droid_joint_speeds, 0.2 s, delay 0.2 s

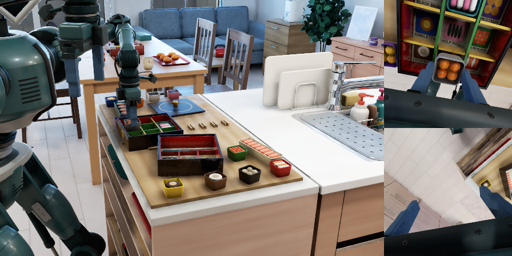R joints -21 135 47 97 -46 99 -143, 392 -273 360, 0 0 -100, 0 100 0, 110. L joints 115 66 -118 138 -88 79 100, 305 238 85, 0 1 -100, 51 -86 -1, 48. Torso joints 375. Base. Camera 750 -1057 590, -17 92 -37, 98 18 0

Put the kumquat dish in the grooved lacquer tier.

[0.00, 0.00, 0.00, 0.00, 0.00, 0.00, 0.00, 0.00, -0.03, 0.02, -0.01, 0.00, -0.05, -0.05, -0.01, 0.47, 0.000, 0.000, 0.000, 0.00]
